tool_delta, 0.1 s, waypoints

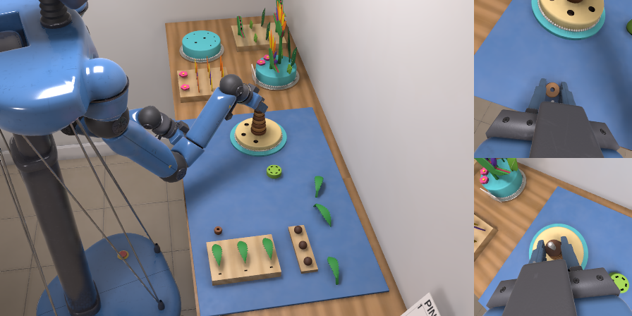R 81 1220 1583, 43 75 50, 76 -1 -65, 32. L -148 1344 1516, 63 75 22, 34 0 -94, 28. Base. Camera 2193, 0 68 73, 100 0 0

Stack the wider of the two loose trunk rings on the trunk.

R500500500500501500509 L500500500501500500496 B500500500
